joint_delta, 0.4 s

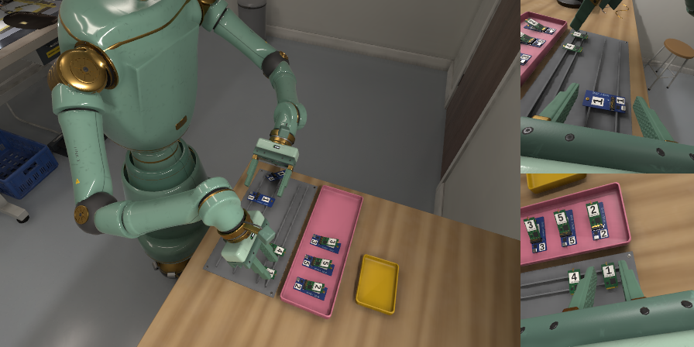R joints 52 41 -24 94 74 -101 -133, 644 -343 46, 52 5 -85, 9 -100 -1, 33. L joints 68 12 -68 82 -105 48 -51, 536 -147 43, 6 -88 -47, -100 -7 -1, 81. Torso joints 219. Camera 785 -662 732, -30 60 -74, 89 45 0

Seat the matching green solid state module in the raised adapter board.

R493499499498491511495500 L495498499494502497493500
